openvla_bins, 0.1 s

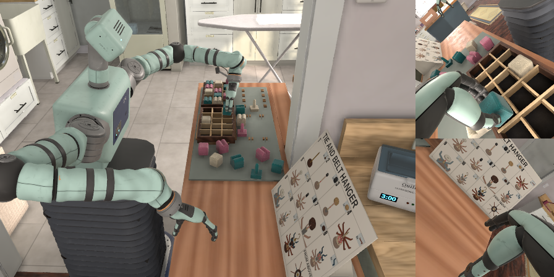R -35 245 886, 2 82 57, 100 3 -8, 81, tips 13 -10 103, 18 89 104, 3 90 105. L 90 -141 1540, -9 74 67, 5 -66 75, 28, tips 13 -18 105, 18 -59 105, 4 -58 105. Base. Camera 849, -3 -82 -57

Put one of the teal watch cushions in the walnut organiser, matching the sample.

128 128 128 128 128 128 255 128 128 128 128 128 128 128 128 128 129 130 128 128 128 128 40 128 128 128 128 128 128 128 128 128 128 128 128
